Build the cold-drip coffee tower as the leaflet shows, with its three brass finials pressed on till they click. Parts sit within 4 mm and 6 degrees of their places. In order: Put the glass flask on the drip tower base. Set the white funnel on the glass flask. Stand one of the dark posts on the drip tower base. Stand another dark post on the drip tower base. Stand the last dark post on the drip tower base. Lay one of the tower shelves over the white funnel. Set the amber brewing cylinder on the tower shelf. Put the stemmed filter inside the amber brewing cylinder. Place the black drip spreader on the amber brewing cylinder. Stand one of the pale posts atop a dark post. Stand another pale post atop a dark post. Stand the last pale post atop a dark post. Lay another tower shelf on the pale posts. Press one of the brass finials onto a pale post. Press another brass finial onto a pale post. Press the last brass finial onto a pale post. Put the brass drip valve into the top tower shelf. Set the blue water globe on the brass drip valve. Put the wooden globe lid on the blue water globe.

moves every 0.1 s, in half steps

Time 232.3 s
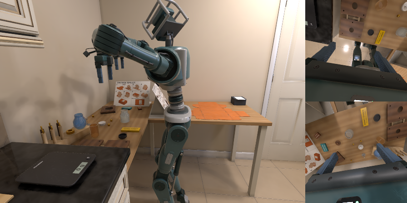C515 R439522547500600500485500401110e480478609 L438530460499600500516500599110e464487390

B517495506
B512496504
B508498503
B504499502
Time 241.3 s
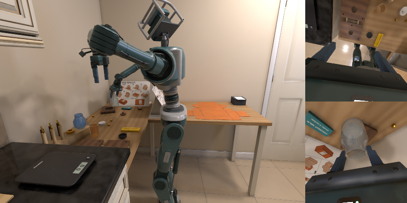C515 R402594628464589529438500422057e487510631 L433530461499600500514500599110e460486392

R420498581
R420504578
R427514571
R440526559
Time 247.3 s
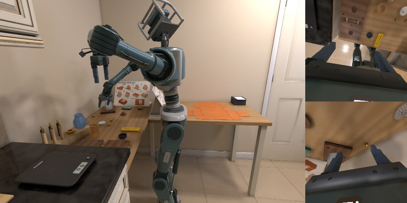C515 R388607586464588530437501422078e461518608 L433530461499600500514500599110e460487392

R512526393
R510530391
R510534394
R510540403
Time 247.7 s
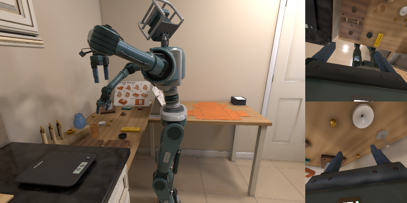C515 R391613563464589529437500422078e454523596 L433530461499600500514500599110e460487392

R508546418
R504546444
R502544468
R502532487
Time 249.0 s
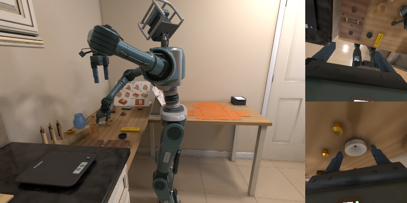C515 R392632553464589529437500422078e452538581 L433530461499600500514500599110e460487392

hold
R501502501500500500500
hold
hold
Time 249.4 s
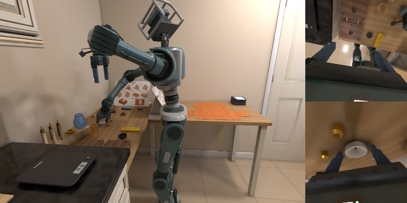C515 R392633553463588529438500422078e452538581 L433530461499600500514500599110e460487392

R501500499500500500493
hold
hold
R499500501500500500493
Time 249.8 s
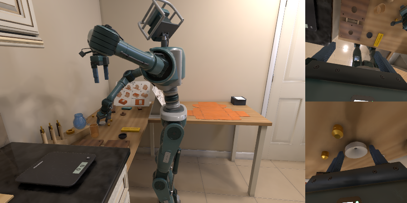C515 R392633553463588529438500422071e452538581 L433530461499600500514500599110e460487392

hold
R500500500500500500493
hold
R500500500500500500493
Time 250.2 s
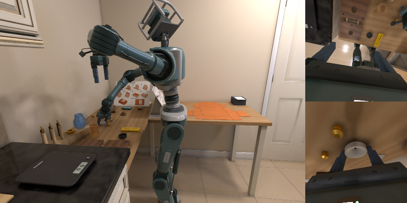C515 R392633553463588529438500422058e452538581 L433530461499600500514500599110e460487392

hold
hold
hold
hold
R500474500
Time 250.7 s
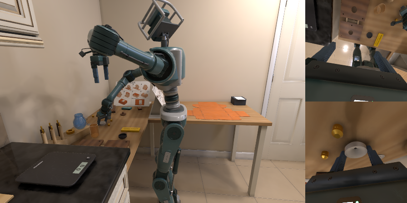C515 R392633553463588529438500422058e452538581 L433530461499600500514500599110e460487392

R500448503
R497424520
R495418541
R491426569
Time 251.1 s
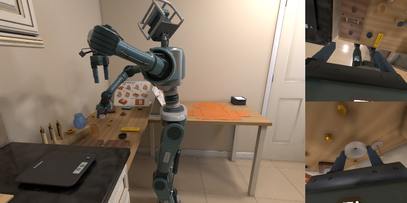C515 R391618559463588529438500422058e452529589 L433530461499600500514500599110e460487392

R490444592
R487458606
R486466607
R485470610
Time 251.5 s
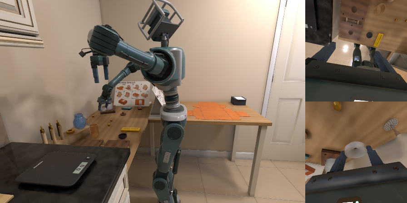C515 R388609580463588529438500422058e458521603 L433530461499600500514500599110e460487392

R485470610e535474552
R487470611e531476545
R485470610e533480541
R487472609500500500500e533490538
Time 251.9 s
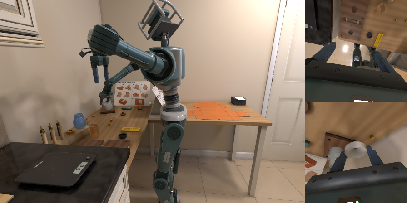C515 R386603603464588529438500422058e464517612 L433530461499600500514500599110e460486392

R485468610e526488530
R487470609
R485470610
R485474610
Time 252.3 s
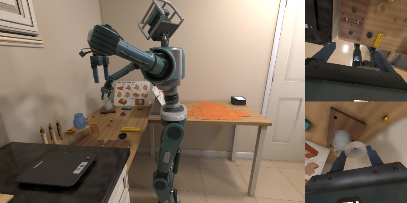C515 R382597626464588529438500422058e470515618 L433530461499600500514500599110e460486392

R486480607
R489494599
R489506585
R491522555
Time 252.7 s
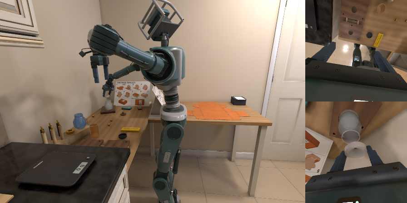C515 R380596646464588529437500422058e470519618 L433530461499600500514500599110e460486392

R496528528
R498520510
R500506503499500501500
hold
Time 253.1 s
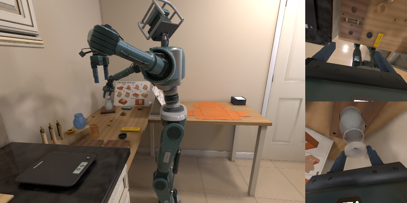C515 R380600648463588529437500422058e468523615 L433530461499600500514500599110e460486392

hold
hold
R503504497
R504506496
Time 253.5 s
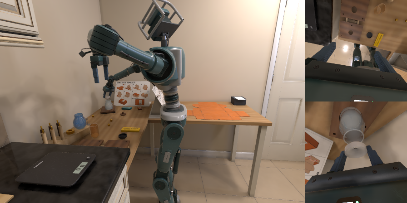C515 R380600648463588529438499422058e468523616 L433530461499600500514500599110e460486392

R506508495503500500500
R506508495
R506506495
R506506495
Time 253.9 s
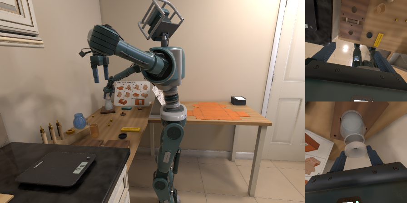C515 R381602646463588530438500422058e469523617 L433530461499600500514500599110e460486392

R507506493
R506508495503500500500
R506508495
R504508496
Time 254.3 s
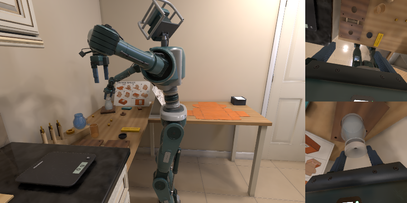C515 R383603645463588531438501422058e470523618 L433530461499600500514500599110e460486392

R503508497
R501510499
R499512499
R499512499
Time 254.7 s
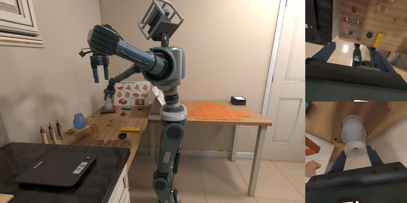C515 R383605645463588531438501422058e470524617 L433530461499600500514500599110e460486392

R500512500
R501510501
R500506500
hold
hold
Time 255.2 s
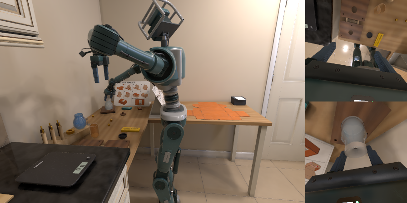C515 R383607645463588531438501422058e469525616 L433530461499600500514500599110e460486392

R500500500
hold
hold
hold
R500500500500500500522
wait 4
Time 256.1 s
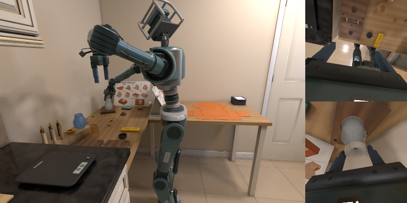C515 R383607645463588531438501422066e470525617 L433530461499600500514500599110e460486392

hold
hold
hold
R500496500 L500496500500502500500
R501484501 L500484500500510497500
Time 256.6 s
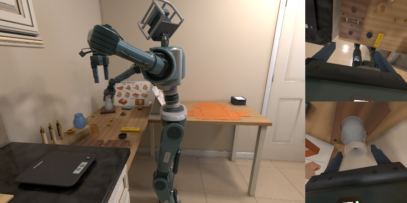C515 R383606645463588531438501422080e470524617 L433530461499600500515500599110e460486392

R501472501 L496470501499520496460
R501460501 L490458504499528493460
R500460500 L480454505499534493460
R499464501 L467462506499538493460
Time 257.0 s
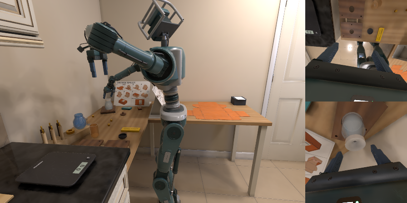C515 R383599645463588531438501422080e471520619 L431522462503600499533500595091e458484395

R499476499 L457476507496538493460
L449490510496538493460
R501498501 L446502513496538493463e469490540
L446514513495538494500e475486540
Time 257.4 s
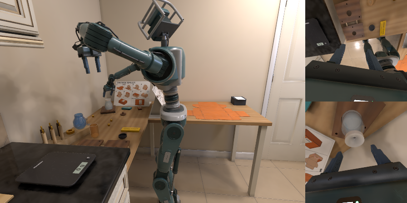C515 R383596645463588531438501422080e472518620 L421519464508600495557500582055e452482403

L446518510495538494500e476486542
L449522510495538494500e475494540
L449522510496538496500e476492542
R499500499 L447524508494538497500e478492543
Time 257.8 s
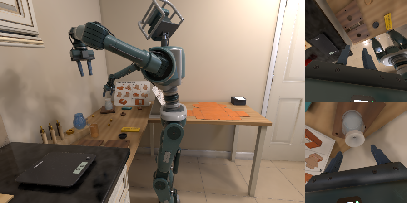C515 R383596645463588531438501422080e472518620 L410523466510599488577500564036e447480411

L446522510494538497500e476500545
L447524511492538497500e475508546
L449524510492536497500
L447524508493538498500
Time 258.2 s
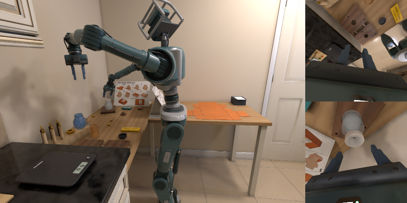C515 R383596645463588531438501422080e472518620 L399527468509598480591500541036e441481421

L446522510493538498500
L446522510493538498500
L446524510493538498500
L445524508492538500500
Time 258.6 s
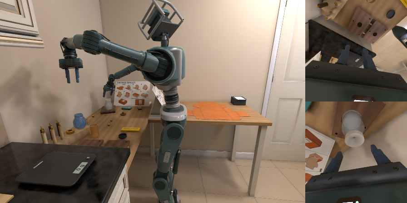C515 R383596645463588531438501422080e472518620 L388532470504596473599500515036e437485430

L446524510492538500500
L447526511493538501500
L447528511491538503500e490512539
L447528511491538503500e492512541
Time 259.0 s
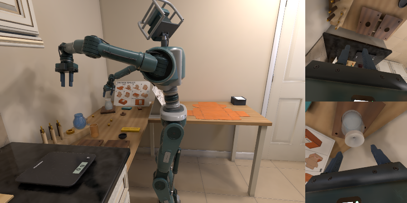C515 R383596645463588531438501422080e472518620 L376537472496594467599500487036e434488440

L449528513493538504500
L449532513493538504500
L450536511493538504500
L452536513493538504500
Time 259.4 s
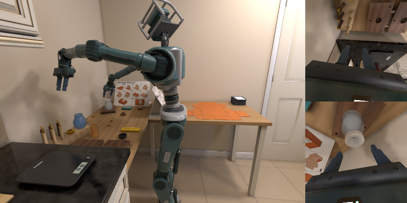C515 R383596645463588531438501422080e472518620 L366544474485592464592500461036e432493447

L454538516493538504500
L457540516493538504500
L459542514494538505500
L461544514496538507500
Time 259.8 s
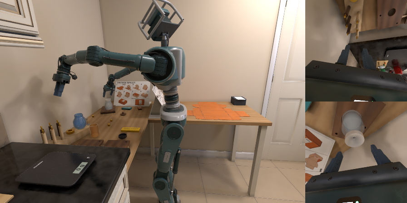C515 R383596645463588531438501422080e472518620 L356552478473590465578500438036e431499451

L463546516496538507500
L466548516496538507500
L467550515496538507500
L471550513496536507500
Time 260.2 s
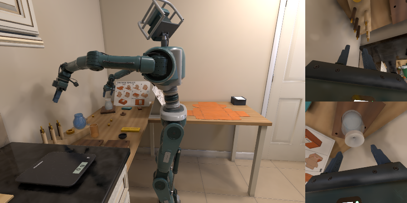C515 R383596645463588531438501422080e472518620 L349562481460587471558500419036e430504452

L474552513496538507500
L477552513497538508500
L478552512497538508500
L481556509497538508500
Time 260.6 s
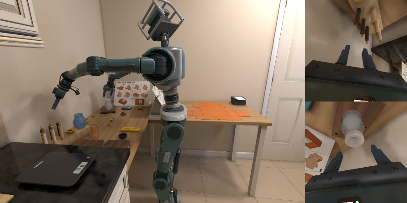C515 R383596645463588531438501422080e472518620 L344573484449584481534500406036e430511449

L484554509500536508500
L490550510500530508500e500522483
L494546505500522506500e500516494
L497544503500512503500e501522501
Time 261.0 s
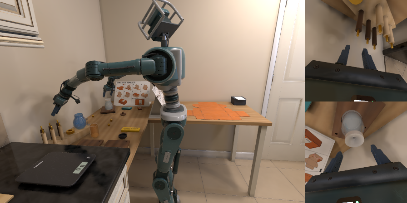C515 R383596645463588531438501422080e472518620 L342583485442581492513500401036e430516446

L499534501
L499520501
L499504501500500500500
hold
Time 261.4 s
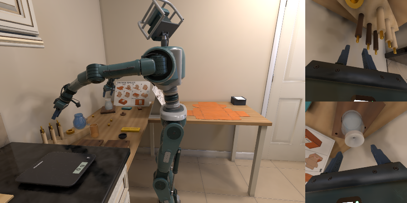C515 R383596645463588531438501422080e472518620 L341588486441581494511500401036e430519447

hold
L500518500
L497536500
L499552501
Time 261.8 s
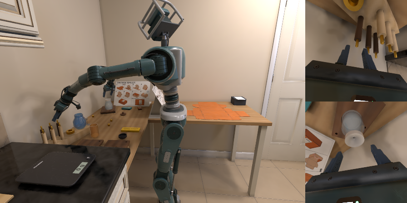C515 R383596645463588531438501422080e472518620 L341593486442581493511500401036e430521449

L500558500
L503560500
L501554499
L500544500
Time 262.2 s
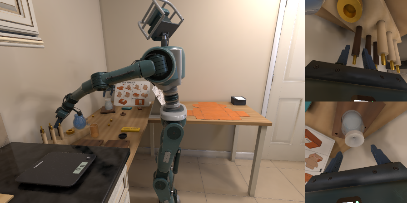C515 R383596645463588531438501422080e472518620 L341604486441581494511500401036e432530453

L500532500
L501516501
hold
hold
hold
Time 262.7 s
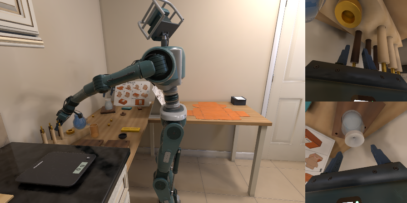C515 R383596645463588531438501422080e472518620 L341608486441581494511500401036e433533456

L499498499500500500464
hold
hold
hold
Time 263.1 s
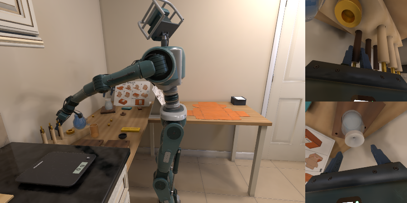C515 R383596645463588531438501422080e472518620 L341607486441581494511500401020e433533456

hold
hold
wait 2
R500478500 L500476500
R500452500 L499450501
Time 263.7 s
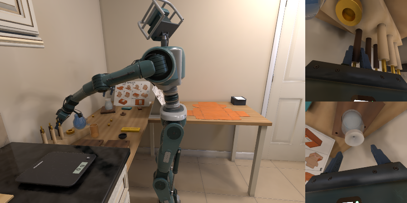C515 R383593645463588531438501422080e472518620 L341604486441581494511500401019e433532455

R500422500 L499418501e484436466
R501410499 L503404503e485426464
R501398501 L527404511500498500500
R501396499 L557418523500496500500
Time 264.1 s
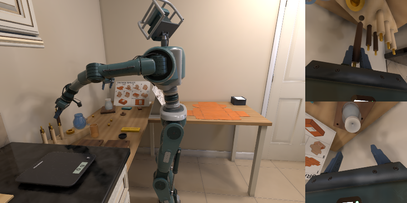C515 R383574645463588531437501422080e476509623 L345586487441581493512500401019e430518447

R501392499 L576426530500496500500
R501396499 L580428532499496499500
R501406501 L583430532500494497500
R501422501 L583430532501494499500e507440487
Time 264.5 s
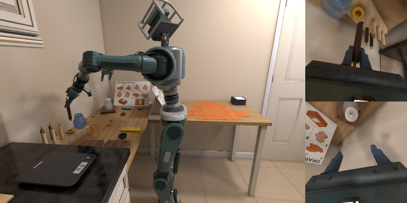C515 R383554645463588531437501422080e478501624 L362571494442581491515500401019e431504439

R500440500 L581430531500494500500e510442490
R499458499 L581428525500494500500e512444492
R500478500 L577424512e515446483
R500492500 L574420496500496497500e519446474
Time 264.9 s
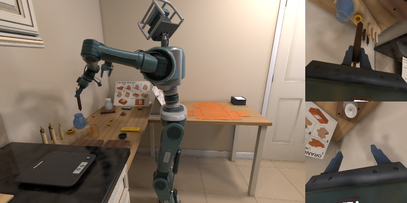C515 R383546645463588531437501422080e478498624 L378556497442581489518500402019e433492436

L566418474499494499500e525448460
L556418455500494500500e531450446
L544422436500494500500
L533426425500494497500
